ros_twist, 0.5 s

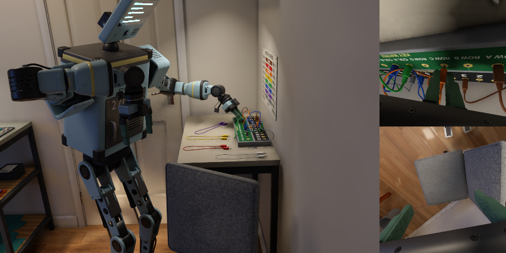R 377 -264 247, 0 0 -100, 1 100 0, 110. L 388 597 56, 71 -2 -70, 2 100 0, 11. Base. Camera 1125 -1091 637, -51 80 -32, 85 52 -6

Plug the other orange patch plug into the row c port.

right_twist: {linear: {x: 0.000, y: 0.000, z: 0.000}, angular: {x: 0.00, y: 0.00, z: 0.00}}
right_gripper: {position: 0.110}
left_twist: {linear: {x: 0.002, y: 0.003, z: -0.036}, angular: {x: 0.01, y: 0.05, z: 0.00}}
left_gripper: {position: 0.000}
cmd_vel: {linear: {x: 0.000, y: 0.000}, angular: {z: 0.000}}
